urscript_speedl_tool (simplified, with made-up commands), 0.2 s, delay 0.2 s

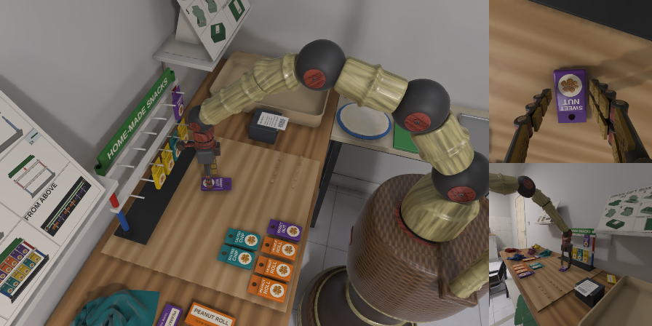R -99 998 782, 5 100 -2, -2 2 100, 62. Base. Camera 1832, 2 76 65, 100 -2 0

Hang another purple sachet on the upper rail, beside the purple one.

speedl(in_tool([-0.003, 0.001, 0.021, 0.00, 0.00, 0.00]), a=5)
rq_move(140)
set_base([0.000, 0.000, 0.00])
